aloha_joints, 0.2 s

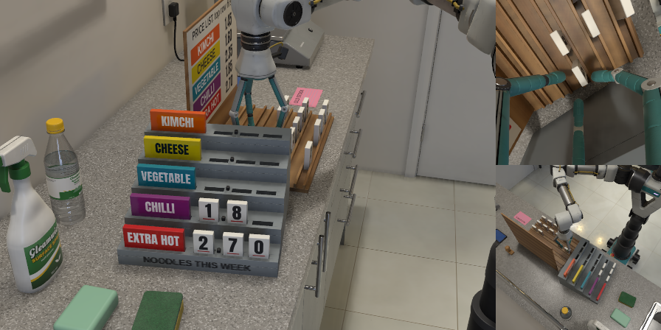R joints 102 58 -101 117 95 -86 -62, 526 -268 102, 0 0 -100, -50 87 0, 41, tips 0 -27 199, 23 13 200, -23 14 199. Torso joints 400. Base. Camera 227 921 728, 22 -84 -49, -97 -26 0
[1.786, 1.013, -1.767, 2.040, 1.651, -1.502, -1.077, 0.23, 0.000, -0.027, 0.199, 0.023, 0.013, 0.200, -0.023, 0.014, 0.199, 0.400, 0.000, 0.000, 0.000]

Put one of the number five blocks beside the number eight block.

[1.759, 1.015, -1.778, 2.045, 1.620, -1.477, -1.071, 0.23, 0.000, -0.027, 0.200, 0.023, 0.013, 0.200, -0.024, 0.013, 0.199, 0.400, 0.000, 0.000, 0.000]
